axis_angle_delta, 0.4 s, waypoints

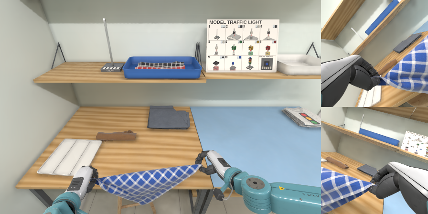R 474 -155 957, 35 44 -83, 92 1 39, 1, tips 16 42 122, 21 56 123, 4 60 124. L 415 245 959, 48 5 -88, -87 -9 -48, 0, tips 15 -43 123, 21 -54 125, 4 -53 124. Base. Head 0 34. Camera 127 0 1478, 83 0 -56, 0 -100 0

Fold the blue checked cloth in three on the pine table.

right position: 0.8 0.0 -0.1; gripper: 0.0; thumb: 0.0 0.3 -0.1; index: 0.0 -0.2 -0.1; middle: 0.0 0.0 0.0
left position: 0.6 0.0 -0.1; thumb: 0.1 -0.9 -0.4; index: -0.1 0.8 -0.3; middle: 0.0 0.1 -0.1
base: 0.0 0.0 0.0
head: 0.1 0.0
